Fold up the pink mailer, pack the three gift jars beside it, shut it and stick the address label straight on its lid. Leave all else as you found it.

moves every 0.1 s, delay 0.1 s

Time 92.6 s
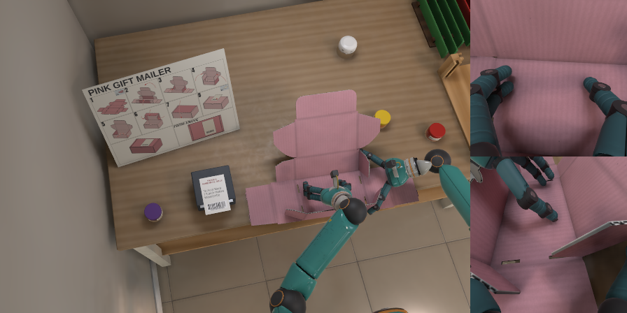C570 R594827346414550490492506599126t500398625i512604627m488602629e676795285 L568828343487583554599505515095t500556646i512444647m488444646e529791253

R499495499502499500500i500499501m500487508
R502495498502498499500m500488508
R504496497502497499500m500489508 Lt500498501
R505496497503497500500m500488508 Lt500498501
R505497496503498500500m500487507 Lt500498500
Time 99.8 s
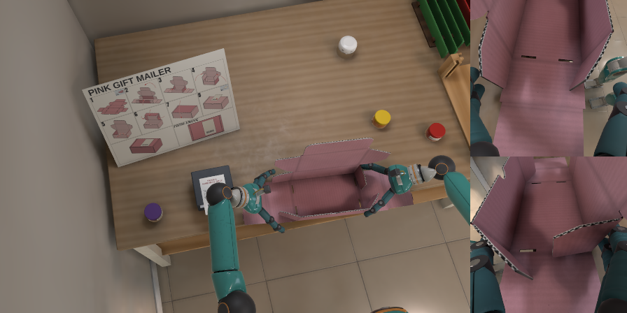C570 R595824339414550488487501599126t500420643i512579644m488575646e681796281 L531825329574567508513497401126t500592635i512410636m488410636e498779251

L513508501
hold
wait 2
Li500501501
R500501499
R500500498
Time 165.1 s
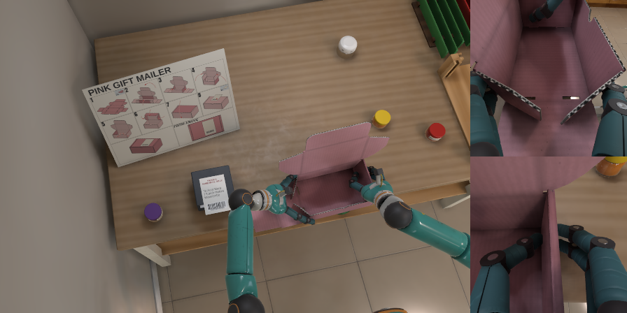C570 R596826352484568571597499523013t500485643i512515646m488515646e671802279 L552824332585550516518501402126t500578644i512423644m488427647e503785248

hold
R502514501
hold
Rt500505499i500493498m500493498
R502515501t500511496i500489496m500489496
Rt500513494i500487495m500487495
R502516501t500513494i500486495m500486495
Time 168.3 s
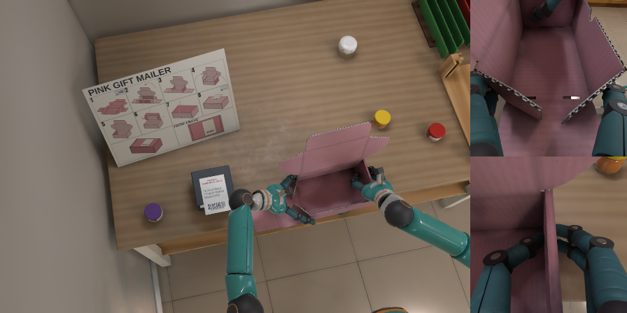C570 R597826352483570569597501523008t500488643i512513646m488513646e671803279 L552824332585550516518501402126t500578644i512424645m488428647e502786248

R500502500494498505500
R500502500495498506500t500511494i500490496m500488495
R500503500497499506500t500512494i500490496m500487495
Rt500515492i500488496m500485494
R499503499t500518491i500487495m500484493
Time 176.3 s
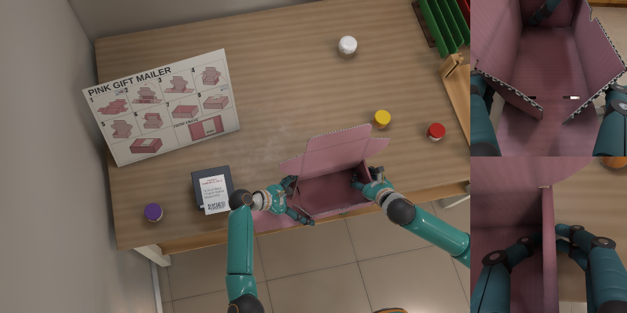C570 R597827352481572567597502525015t500484646i512516646m488516647e671803278 L552824332585550516518501402126t500580642i512422644m488422644e503786248

hold
hold
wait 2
L500503503
hold
Lt500498501
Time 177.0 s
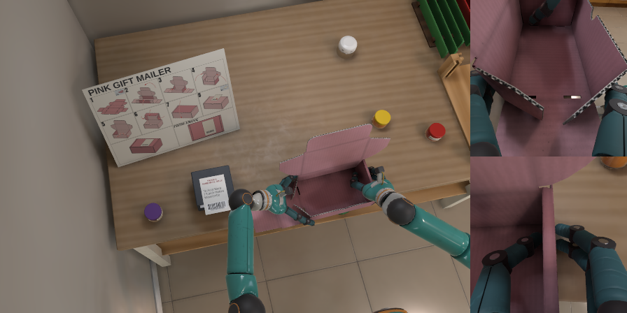C570 R597827352481572567597502525015t500484646i512516646m488516647e671803278 L552825332585550516518501402126t500581642i512422644m488422644e503786249

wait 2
R501518501 Lt500497501
R502514500
R503509500
R502507501507502499500 L500501502t500498501
R501505501507502498500
R501505500506502497500
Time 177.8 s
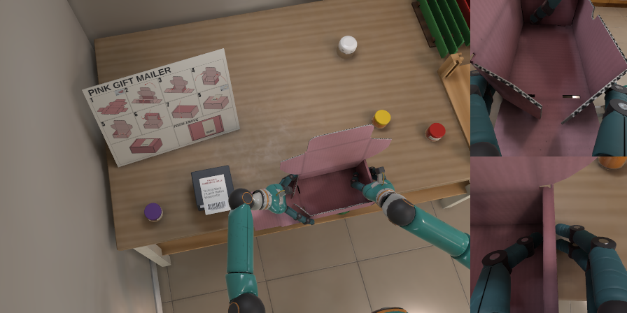C570 R597826352482571568597501524015t500484646i512516646m488516647e671803278 L552825333585550516518501402126t500580643i512422644m488422644e503786249

R501505500 Lt500498501
R500505499504501499500t500501499
hold
Li500502501
hold
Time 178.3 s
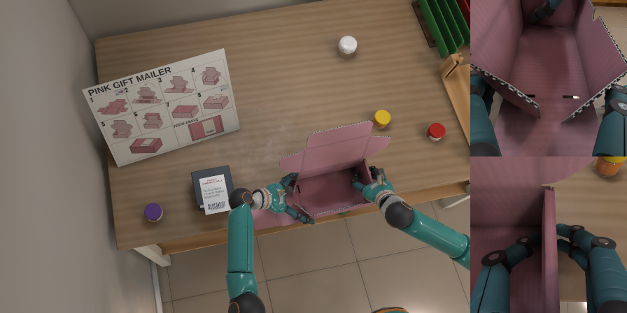C570 R597826352484569571597498524016t500483646i512516646m488516647e671804277 L552824333585550516518502402126t500580643i512421644m488422644e503785249

hold
Rt500501500i500496500m500495500
Rt500499500 Li500503501
R500506500t500499500i500496500m500495500 Li500503502
Rt500503499i500498499m500498499
Rt500514495i500492497m500492496 Li500503502
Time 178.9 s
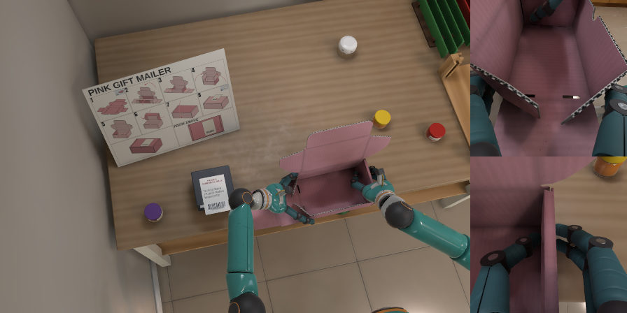C570 R597826352485568571597497524014t500482646i512513647m488513647e671804277 L552824333585550516518501402126t500580643i512420644m488422644e503785249

Rt500522490i500486494m500486493 Li500504502
R499505499t500522489i500483492m500482492 Li500505502
Ri500482492m500481492
Rt500517492 Lt500498501i500505502
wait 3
R499506499 Li500504502
R499509499
R499512499
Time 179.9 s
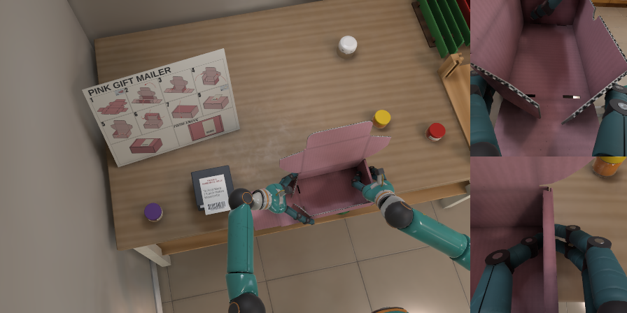C570 R598826352485568571597497523003t500490644i512511646m488510646e671804277 L552825333585550516518501402126t500580643i512422644m488422644e503785249

R499514499 Li500505502
R499516499t500518490i500484492m500483492
R500517499
R500517499
R500518499
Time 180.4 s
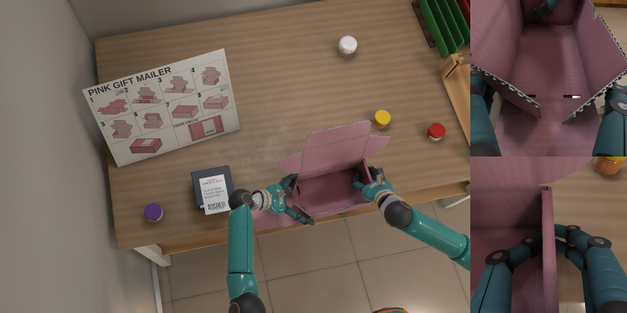C570 R597826352485569570597497523003t500490644i512511646m488510646e670804277 L552825332585550516518501402126t500580643i512422644m488422644e503785249

hold
hold
L494497500500500503500t500501500i500501500m500497499
R501517498 L487495498499499507500
R501517498505501500500 L482494497499499508500i500499500
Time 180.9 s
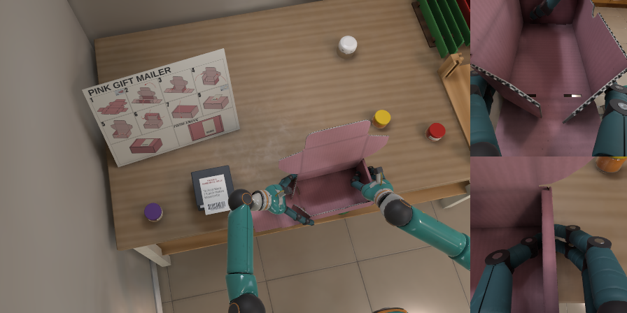C570 R597827352485571569597498524003t500490644i512510645m488510646e670804278 L551825332584551516519500402126t500580643i512423644m488422644e502786248

L482495496498499508500t500501499i500497498m500499499
L482495496498498508500i500496498
R501517498 L484495497498498507500
L490497499499499504500
hold
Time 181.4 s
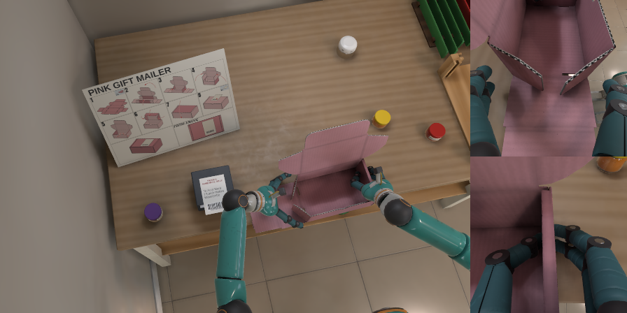C570 R597827352485571569597497524003t500490644i512510645m488510646e670803278 L541823330575564517522500402126t500582642i512420643m488419643e495783245

R501518498
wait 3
L500500501
L500499501
hold
L499500501
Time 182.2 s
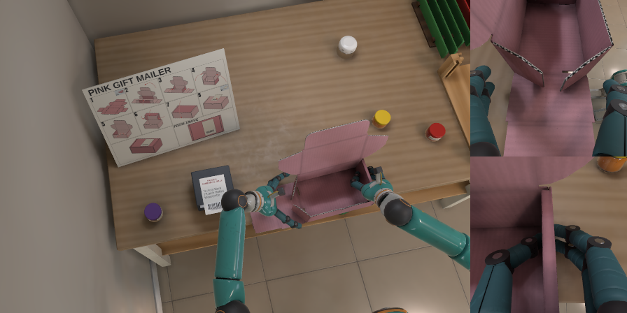C570 R597827352485571569597497524003t500490644i512510645m488510646e670803278 L541822329575564517522501402126t500582642i512420643m488419643e494783245

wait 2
R502516498t500510496i500492497m500491497
R502514498t500501500i500499500m500499500
R501513498t500499500i500501500m500501500
R501512498t500497500i500503500m500503500
R501511499
hold
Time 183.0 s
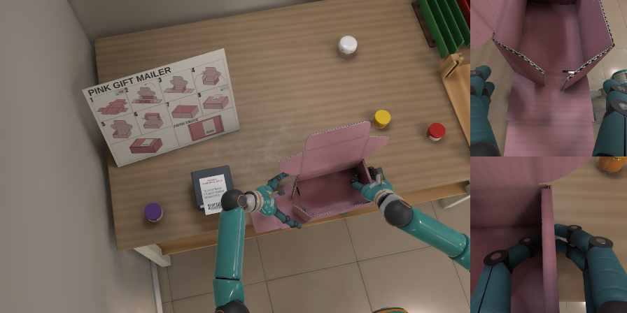C570 R597827351485571569597497524009t500487644i512513646m488513646e670804278 L541822329575564517522501402126t500582642i512420643m488419643e494783245

Rm500502500
R501514500t500498500i500502500m500503500
R501515500t500498501
R501514500t500497501
R502513500i500501501
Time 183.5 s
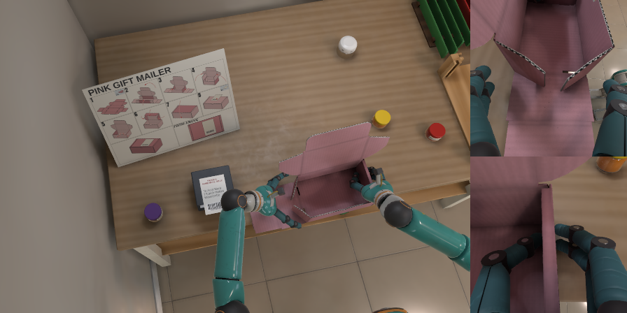C570 R597827351485570570597498524014t500485645i512515646m488516646e670804277 L541821329575564517522501402126t500582642i512420643m488419643e494783245

R502512500i500501501
hold
R501511501
hold
hold
hold
